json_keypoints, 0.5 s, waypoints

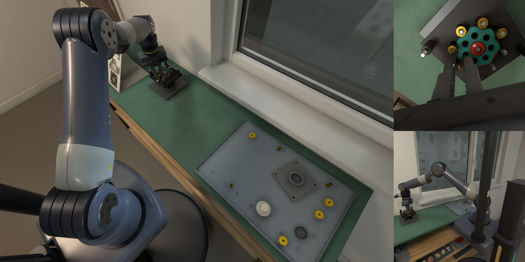R 531 397 103, 0 0 -100, 91 -42 0, 16. Base. Camera 207 -234 691, 32 40 -86, 70 -71 -7
{"arm": {"points": [530.8, 397.2, 222.8, 514.4, 404.6, 102.8, 547.3, 389.3, 102.8]}, "base": [0.0, 0.0, 0.000]}

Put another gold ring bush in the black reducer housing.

{"arm": {"points": [516.3, 343.5, 256.5, 496.1, 352.9, 136.5, 537.0, 333.6, 136.6]}}
